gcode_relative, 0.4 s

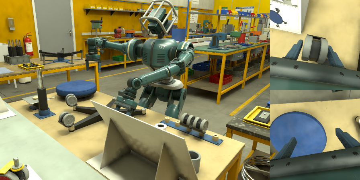R 342 -399 210, 0 0 -100, 0 100 0, 110. L 737 146 85, 54 -9 -84, -18 -98 -1, 66. Base. Camera 1502 742 556, -80 -52 -30, -55 84 1

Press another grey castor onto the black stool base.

T2 G91 G1 X-0.2 Y0.8 Z16.1
